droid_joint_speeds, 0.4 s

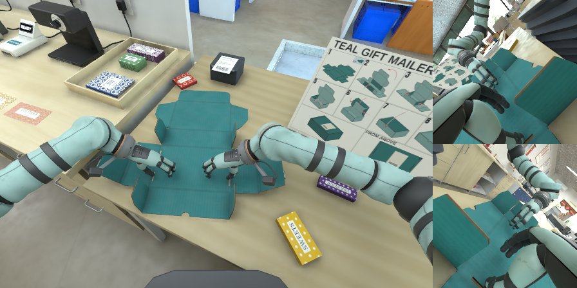R joints 52 41 -56 104 95 -57 -14, 426 -7 24, 1 17 -98, 7 98 17, 44, tips 13 11 105, 18 68 105, 3 68 105. L joints 38 55 -39 100 123 -75 -42, 432 163 25, -2 -17 -98, 7 98 -18, 43, tips 13 -11 104, 18 -67 105, 4 -68 105. Torso joints 229. Base. Head 0 45. Camera 147 1 545, 60 0 -80, 0 -100 0

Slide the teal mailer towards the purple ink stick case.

[-0.04, -0.02, 0.00, -0.06, 0.01, 0.02, -0.09, 0.45, 0.000, 0.000, 0.000, 0.000, 0.000, 0.000, 0.000, 0.000, 0.000, -0.02, -0.05, -0.02, -0.05, -0.04, 0.02, -0.04, 0.46, 0.000, 0.000, 0.000, 0.000, 0.000, 0.000, 0.000, 0.000, 0.000, -0.001, 0.000, 0.000, 0.000, 0.00, 0.00]
